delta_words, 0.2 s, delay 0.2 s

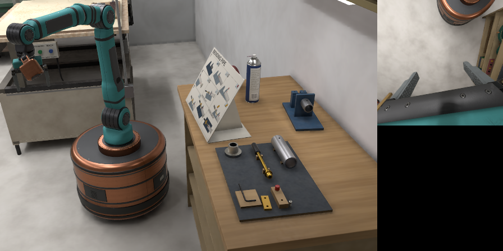R -683 652 1544, 0 100 0, 94 0 34, 110. Base. Camera 863, -2 49 87, 100 3 0

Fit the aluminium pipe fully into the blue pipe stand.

R right 0 tipaway 0 B519481527
